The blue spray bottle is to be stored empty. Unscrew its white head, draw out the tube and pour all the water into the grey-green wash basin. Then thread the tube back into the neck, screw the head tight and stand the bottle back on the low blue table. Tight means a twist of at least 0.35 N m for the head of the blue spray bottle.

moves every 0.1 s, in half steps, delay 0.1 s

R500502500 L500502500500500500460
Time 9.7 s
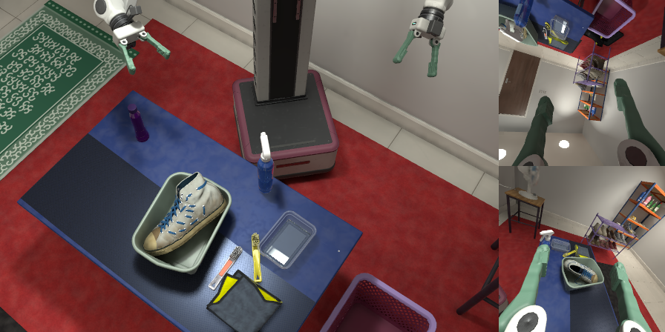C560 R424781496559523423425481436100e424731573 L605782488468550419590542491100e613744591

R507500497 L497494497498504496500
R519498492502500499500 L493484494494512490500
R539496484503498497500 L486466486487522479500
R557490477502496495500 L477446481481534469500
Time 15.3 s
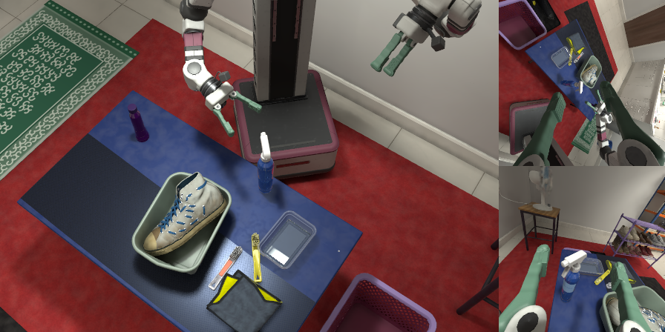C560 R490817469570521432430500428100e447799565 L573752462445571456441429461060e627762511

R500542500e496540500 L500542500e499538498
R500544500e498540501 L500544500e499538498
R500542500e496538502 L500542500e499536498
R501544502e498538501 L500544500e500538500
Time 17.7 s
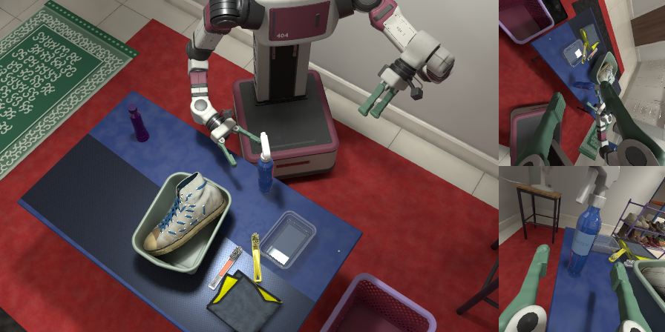C560 R490861468570521432430500428100e447845565 L572795462445571456441429461060e627805510

R536524466
R547530457502500499470
R548528454
R543524457
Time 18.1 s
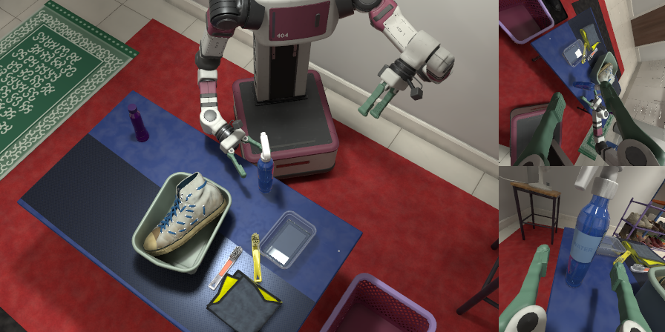C560 R501867458570520432431501428097e457850556 L573795462445571456441430461060e627806510

R534518467
R523512478
R514506486
R508504493
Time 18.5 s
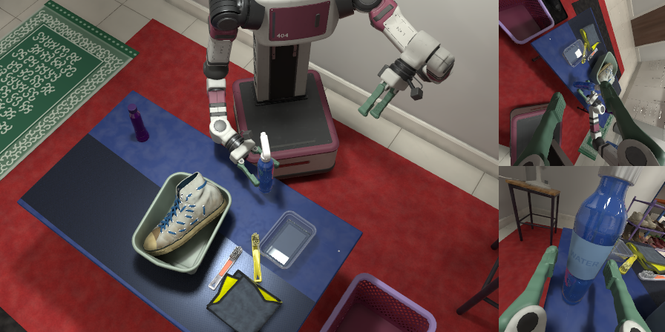C560 R506868453570521432430500428070e462851550 L573795462445571456441430461060e627806510

hold
hold
R500502500500500500460
R500504500500500500460
R500504500500500500460
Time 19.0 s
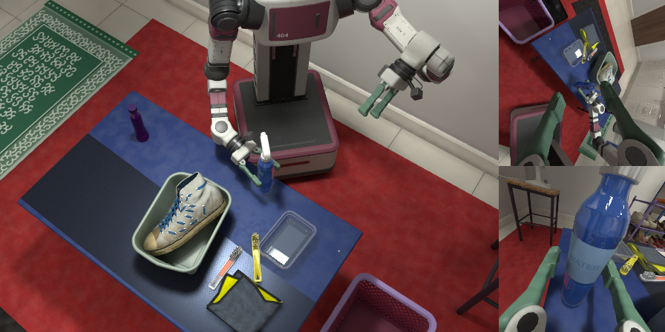C560 R506869453570521432430501428069e462852549 L573795462445571456441429461060e627806510

hold
R500502500500500500460
R500502500500500500460
R500502500500500500460
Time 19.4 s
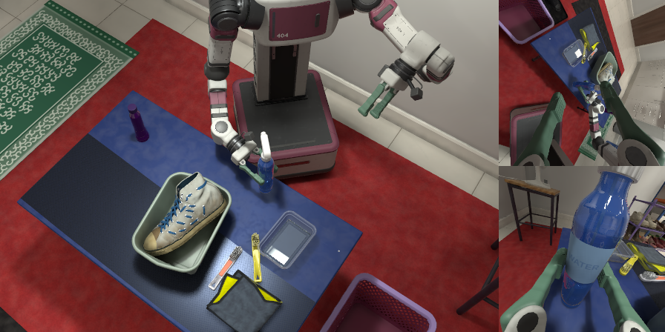C560 R506869453570521432430501428043e462852549 L573795462445571456441429461060e627806510

R500502500500500500490
R498502501498500501490
R498502501498500501490
hold
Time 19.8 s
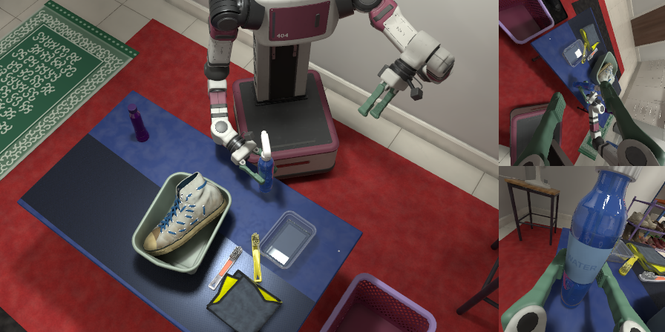C560 R506868453570521432430500428041e462852550 L573795462445571456441429461060e627806510

hold
hold
hold
R500492500
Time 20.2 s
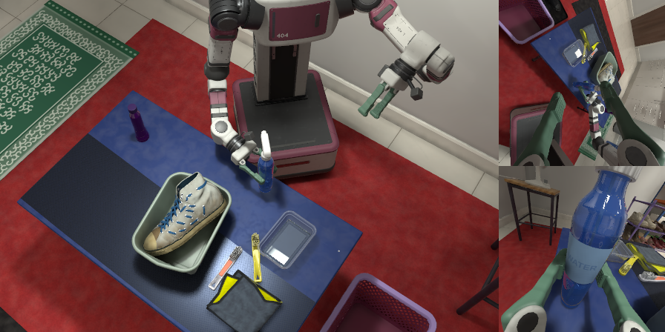C560 R506868453570521432430500428040e462852550 L573795462445571456441430461060e627806510

R502480499
R506466498499498503500
R511452495498494505500
R526444489494490511500
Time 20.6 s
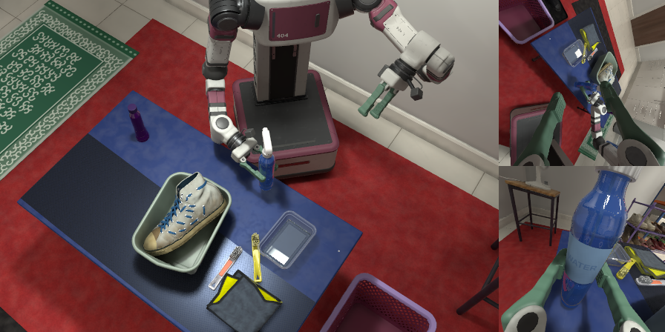C560 R507861453571522433432498427040e459851548 L573795462445571456441429461060e627806510

R543442484489486520500
R562446477484480530500
R574450470483476537500
R580454468482474540500
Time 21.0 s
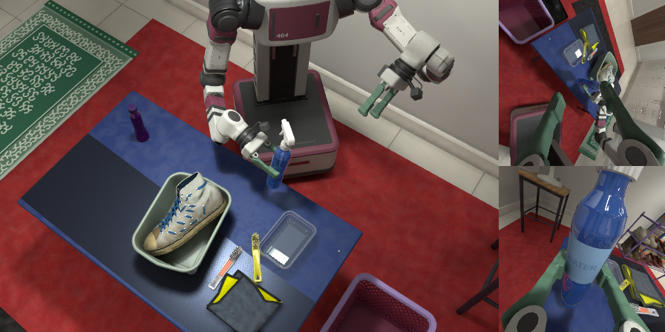C560 R522847447574533441448473419040e460851534 L573795462445571456441430461060e627806510

R584454468481474542500
R584454468481472542500
R580456469482472540500
R569464474484476535500
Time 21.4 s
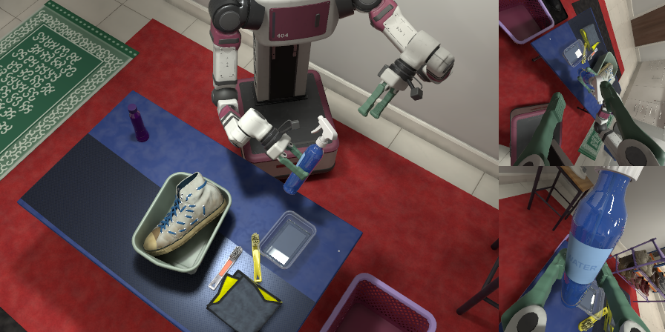C560 R538839440573546449473451417040e474846513 L573795462445571456441430461060e627806510

R554470480487482527500
R536480488490488517500
R519490494495494509500
R507496497497498503500
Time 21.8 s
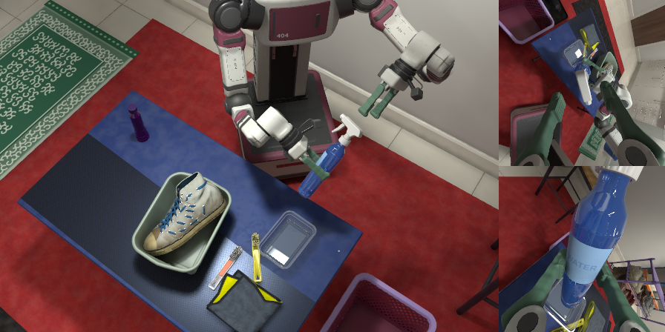C560 R547834437570553452489442419040e482841504 L573795462445571456441430461060e627806510

L500502500
R501502502
hold
L500504500500500500480
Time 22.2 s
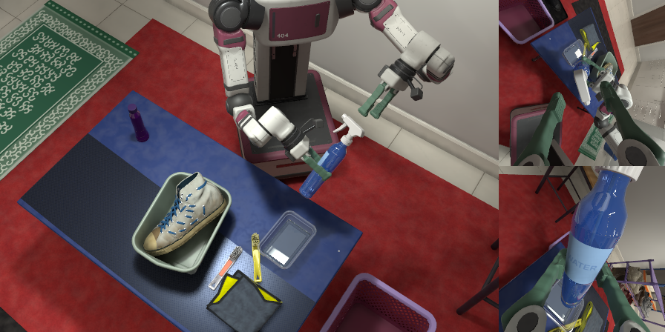C560 R547834437570553452489441420040e482841504 L573795461445571456441429461060e627806510

L491514495
L483526490
L475538482497500499500
L469544476
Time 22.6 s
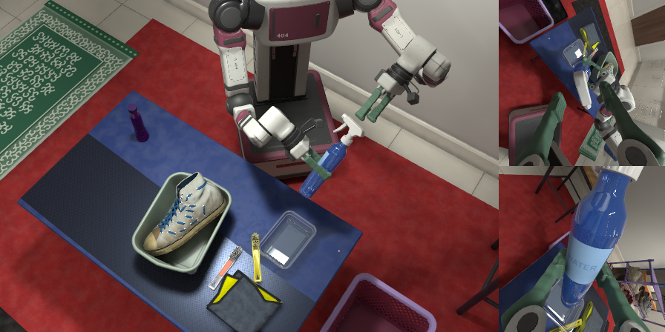C560 R547834437570553452489441420040e482841504 L569800459445571455440429462051e622811509

L469540478
L475534480
L485522489
L494510496
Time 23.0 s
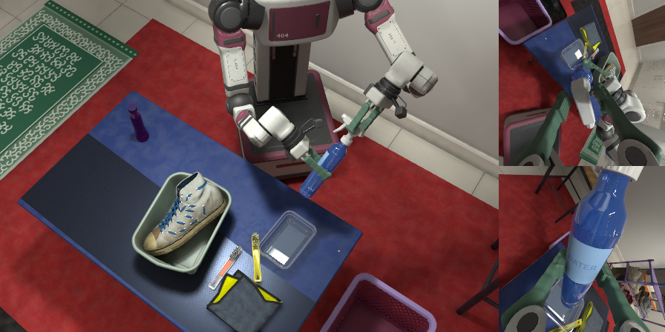C560 R547834437570553452489441420040e482841504 L564807455445571455440429462040e615817508

hold
hold
L500500500500500500460
hold
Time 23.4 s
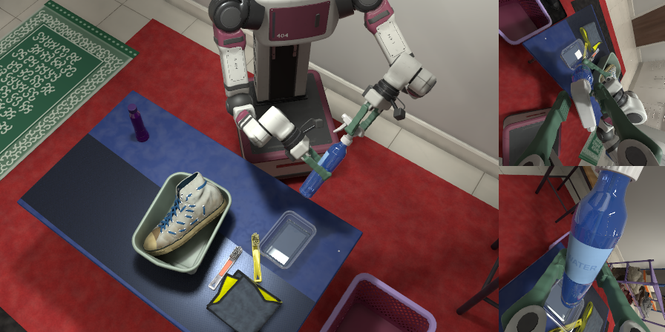C560 R547834437570553452489441420040e482841504 L564808454445570455440429462040e615817508

hold
hold
hold
hold
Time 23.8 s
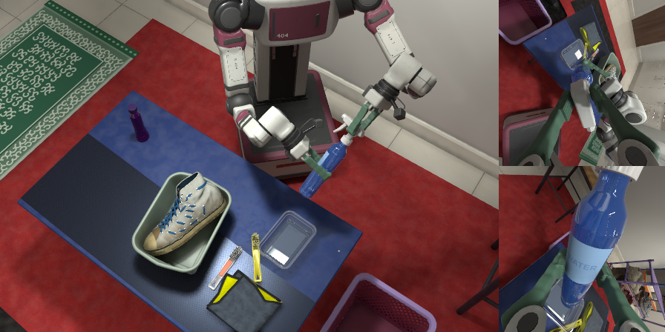C560 R547834437570553452489441420040e482841504 L564807454445570455440429462021e615817508

hold
hold
hold
hold
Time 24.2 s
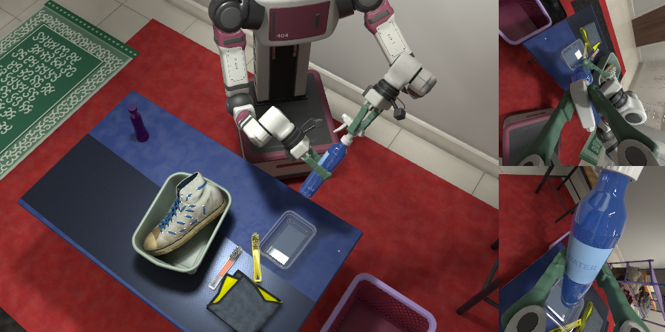C560 R547834437570553452489441420040e482841504 L564807454445570455440429462020e615817508

hold
hold
L501502502510486509500
L501502502523470519500
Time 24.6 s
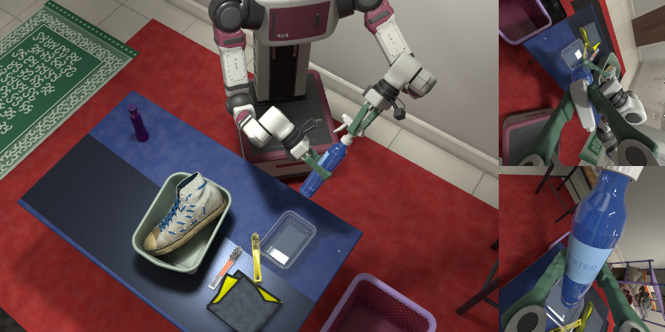C560 R547834437570554453491442419040e482840503 L564808455445571455443429458019e615817508

L500502500540450534500
L500502500552434543500
L501502502556428546500
L501502502556428546500
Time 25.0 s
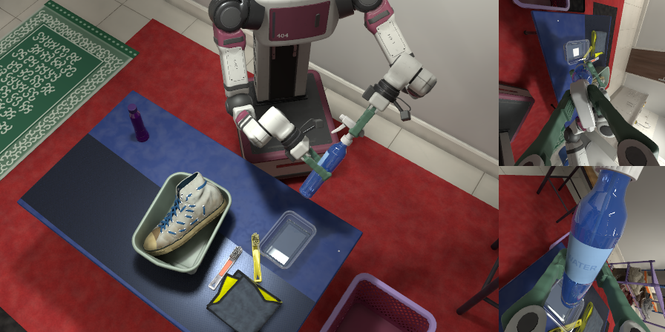C560 R547834437570553452490441420040e482840504 L564808455445570455491441420019e615817508

L501500502556428546500
L500500500556428546500
L500500500556428546500
L500500500555428545500
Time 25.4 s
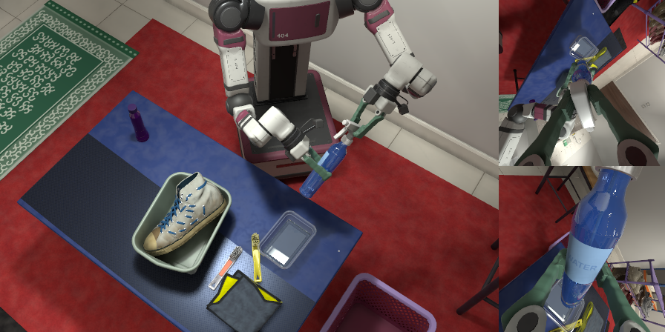C560 R547834437570553452489442419040e482840504 L564807455445570455552487416019e615817508

L500502500555428545500
L500502500555428545500
L502502499556428546500
L502500499555428545500
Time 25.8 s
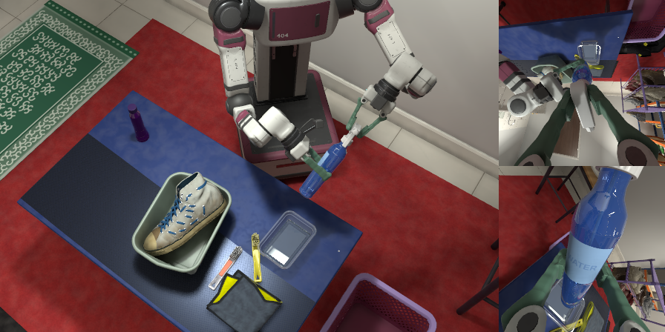C560 R547834437569554452489442419040e483840504 L564807455444570455583545468019e615817508

L502500499557428544500
L500502500557428544500
L501502502555428545500
L503502501555428545500
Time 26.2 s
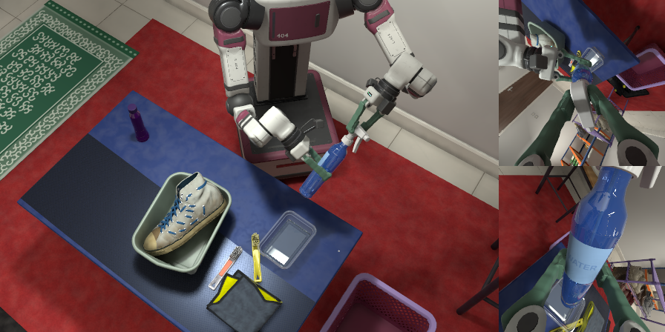C560 R547834437569554452489442419040e483840504 L564807455445570455566570527019e615817508

L503502501557428546500
R498500501 L502502499557428546500
L502502499557428544500
L503502501557428544500
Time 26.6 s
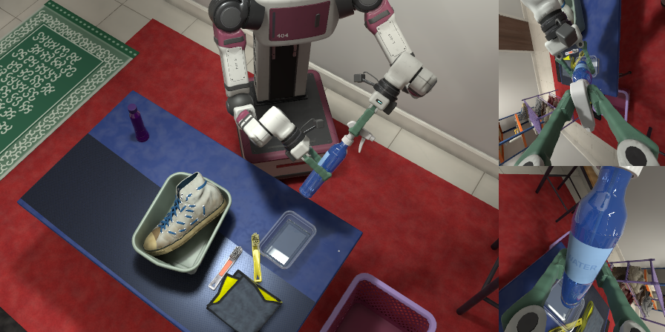C560 R547834437569554452489442419040e483840504 L564807455445570455512560579019e615817508

L503502501557428546500
L503502501557428546500
L503502501557430544500
L501502502553434541500
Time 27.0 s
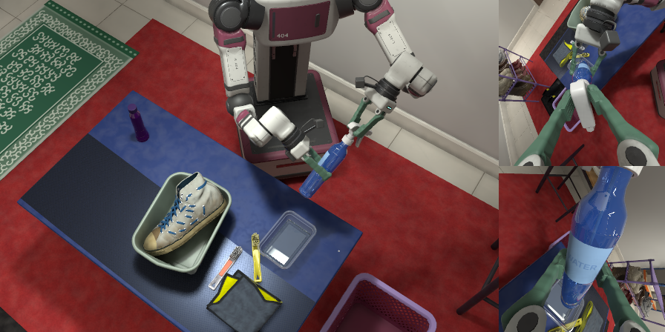C560 R547834437569554452490441420040e483840504 L564807455445570455451517585019e615817508

L501502502534458525500
L501504502512486508500
hold
hold
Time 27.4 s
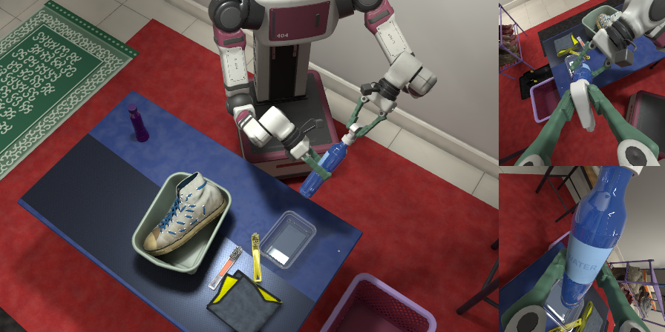C560 R547834437569554452490441420040e483841504 L564807455445570454435498576019e615817508

L501502502502500499511
hold
hold
hold
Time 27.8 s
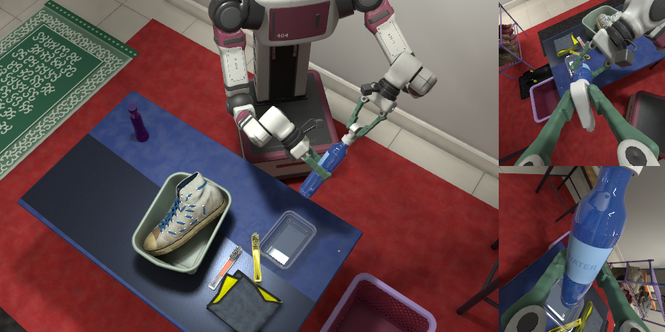C560 R547834437570553452489441420040e482841504 L564807455445570455434497575025e615817508

hold
hold
L503498503500502500526
L520476518
